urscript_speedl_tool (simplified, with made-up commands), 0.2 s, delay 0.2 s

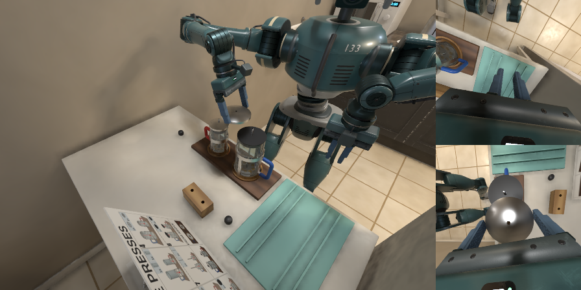R 60 362 545, 28 94 -20, -59 1 -81, 100. L 344 423 401, 0 100 1, 81 0 -59, 22. Base. Camera 1424, 0 68 73, 100 0 0

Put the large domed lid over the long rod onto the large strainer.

right: speedl(in_tool([0.089, -0.001, 0.041, 0.00, 0.00, 0.00]), a=5)
right: rq_move(37)
left: speedl(in_tool([0.000, 0.000, 0.000, 0.00, 0.00, 0.00]), a=5)
left: rq_move(204)
set_base([0.000, 0.000, 0.00])
